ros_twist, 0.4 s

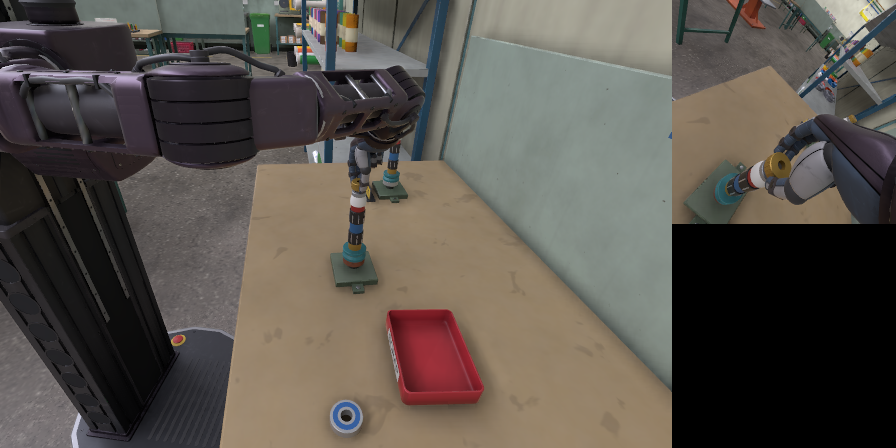R 512 48 218, 1 0 -100, -30 95 0, 25, tips 13 21 104, 20 58 106, 5 58 106, -8 35 47, -19 35 43. Camera 521 -537 506, -7 83 -55, 99 11 3

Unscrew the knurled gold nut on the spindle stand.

twist: {linear: {x: -0.001, y: 0.002, z: 0.000}, angular: {x: 0.00, y: 0.01, z: -1.70}}
gripper: {position: 0.040}
thumb: {thumb_x: -0.001, thumb_y: -0.014, thumb_z: 0.003}
index: {index_x: -0.001, index_y: 0.024, index_z: 0.001}
middle: {middle_x: 0.000, middle_y: 0.019, middle_z: 0.001}
ring: {ring_x: 0.000, ring_y: 0.000, ring_z: 0.009}
little: {little_x: 0.002, little_y: -0.002, little_z: 0.009}
